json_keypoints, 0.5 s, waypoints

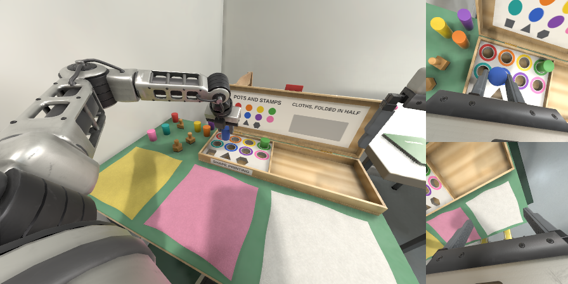R 452 -112 249, 0 0 -100, 0 -100 0, 110. L 529 294 115, 48 13 -87, 26 -97 0, 37. Base. Head 36 36. Camera 111 51 403, 65 48 -59, 59 -81 0
{"right": {"points": [451.7, -111.5, 369.4, 451.8, -46.6, 249.3, 451.8, -176.6, 249.4]}, "left": {"points": [471.7, 278.4, 218.9, 536.4, 266.3, 114.7, 521.6, 321.2, 114.6]}, "base": [0.0, 0.0, 0.000], "head": [0.629, 0.629]}

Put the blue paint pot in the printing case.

{"right": {"points": [451.8, -111.7, 369.2, 451.8, -46.6, 249.2, 451.8, -176.6, 249.2]}, "left": {"points": [482.5, 258.4, 187.8, 547.1, 245.4, 84.2, 536.0, 296.3, 83.9]}, "head": [0.627, 0.631]}
